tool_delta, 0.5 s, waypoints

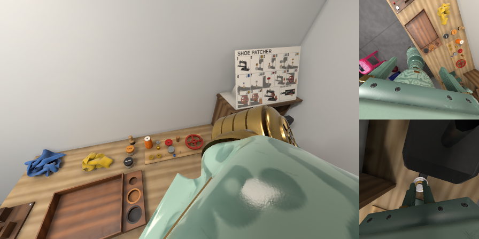R 400 555 465, 18 97 18, 70 1 -72, 18. L -336 81 66, 0 100 0, 50 0 87, 110. Base. Head -60 42. Camera 1448, 0 67 74, 100 0 0

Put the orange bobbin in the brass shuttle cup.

R496501511500500500495 L500500500 B500500500
